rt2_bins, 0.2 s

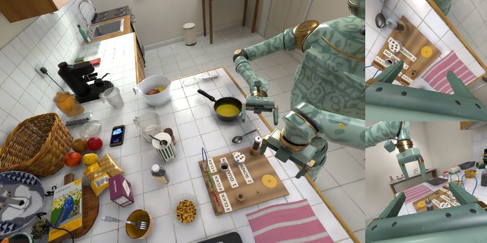R 441 69 183, 47 88 1, 88 -47 1, 110. L 473 255 185, 1 1 -100, -50 87 1, 110. Base. Camera 761 453 736, -3 -66 -75, -96 22 -16

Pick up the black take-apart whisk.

0 127 128 122 128 128 126 56 128 128 122 128 128 128 42 128 128 128
